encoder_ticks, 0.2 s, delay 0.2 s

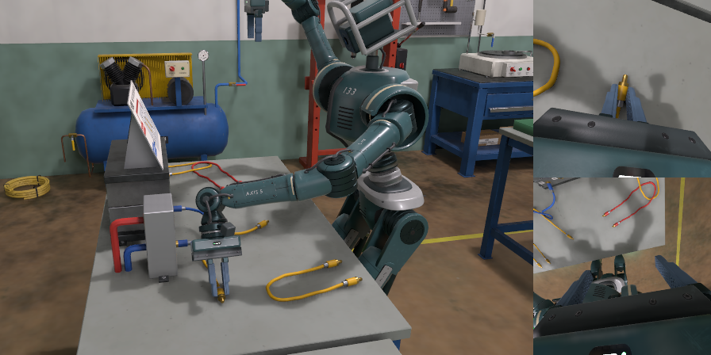R joints -14 147 52 81 146 -113 38, 347 -231 1368, 0 0 -100, 0 -100 0, 110. L joints 72 41 -85 58 53 -89 114, 570 450 867, -1 51 -86, 100 4 1, 16. Torso joints 412. Base. Camera 688 1404 1517, -21 -91 -36, -97 23 1
1890,3716,2636,2972,3704,763,2478,110,2872,2509,1080,2712,2649,1039,3347,16,412,0,0,2048

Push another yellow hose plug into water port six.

1890,3714,2635,2976,3704,765,2479,110,2902,2534,1060,2759,2669,1019,3355,8,413,0,0,2048
